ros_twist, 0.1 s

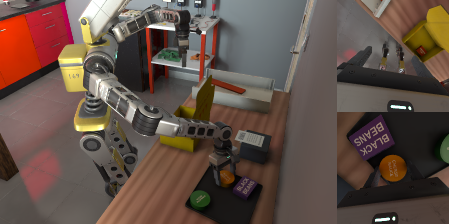R 523 -453 27, 12 -21 -97, -88 -48 0, 69. L 424 88 300, 0 0 -100, 0 -100 0, 110. Base. Camera 243 -1144 841, 7 82 -57, 99 -10 -2

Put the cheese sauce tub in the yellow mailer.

right_twist: {linear: {x: 0.002, y: 0.002, z: 0.020}, angular: {x: 0.00, y: 0.00, z: 0.00}}
right_gripper: {position: 0.067}
left_twist: {linear: {x: 0.000, y: 0.000, z: 0.000}, angular: {x: 0.00, y: 0.00, z: 0.00}}
left_gripper: {position: 0.110}
cmd_vel: {linear: {x: 0.000, y: 0.000}, angular: {z: 0.00}}
